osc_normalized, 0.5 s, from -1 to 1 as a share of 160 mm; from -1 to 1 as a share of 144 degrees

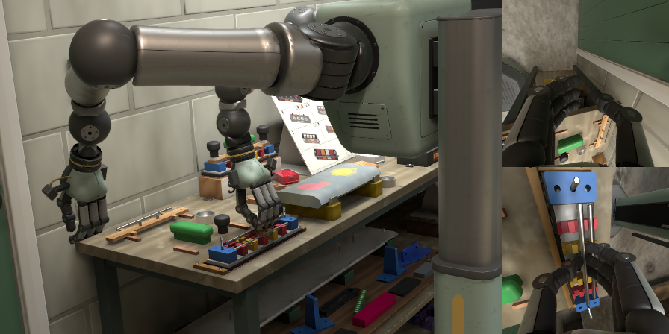R 390 8 58, -25 1 -97, -97 2 25, 3, tips 0 -12 144, 23 9 147, 0 8 147, -23 8 147. L 568 375 130, 35 -2 -94, 94 -1 35, 16, tips 0 17 145, 23 -16 146, 0 -16 147, -23 -16 146. Base. Camera -563 1248 585, 60 -76 -25, -80 -60 -6

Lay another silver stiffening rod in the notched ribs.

[-0.004, 0.008, -0.031, 0.000, -0.001, 0.002, 1.00, 0.000, 0.000, 0.000, 0.000, 0.000, 0.000, 0.000, 0.000, 0.000, 0.000, 0.000, 0.000, 0.000, 0.000, 0.000, 0.000, 0.000, 0.000, 0.74, 0.000, 0.000, 0.000, 0.000, 0.000, 0.000, 0.000, 0.000, 0.000, 0.000, 0.000, 0.000, 0.000, 0.000, 0.000]
